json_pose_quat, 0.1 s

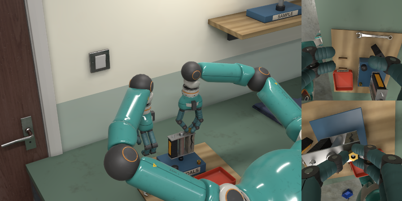R 474 -32 1057, -1 1 -100, -42 -91 0, 2, tips 0 -11 145, 12 8 147, -12 8 147. L 431 232 1110, 0 0 -100, 97 -26 0, 45, tips 0 32 129, 12 -30 131, -12 -30 131. Base. Camera -500 986 1962, 67 -57 -49, -65 -76 -1
{"right": {"position": [0.474, -0.032, 1.057], "rotation": [0.003, -0.976, 0.217, 0.005], "gripper": 0.002, "thumb": [0.000, -0.011, 0.145], "index": [0.012, 0.008, 0.147], "middle": [-0.012, 0.008, 0.147]}, "left": {"position": [0.431, 0.232, 1.110], "rotation": [0.002, -0.792, -0.610, 0.000], "gripper": 0.045, "thumb": [0.000, 0.032, 0.129], "index": [0.012, -0.030, 0.131], "middle": [-0.012, -0.030, 0.131]}, "base": [0.000, 0.000, 0.000]}

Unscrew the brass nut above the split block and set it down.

{"right": {"position": [0.475, -0.032, 1.058], "rotation": [0.003, -0.976, 0.217, 0.004], "gripper": 0.000, "thumb": [0.000, -0.009, 0.145], "index": [0.012, 0.007, 0.147], "middle": [-0.012, 0.007, 0.146]}, "left": {"index": [0.012, -0.031, 0.131], "middle": [-0.012, -0.031, 0.131]}}
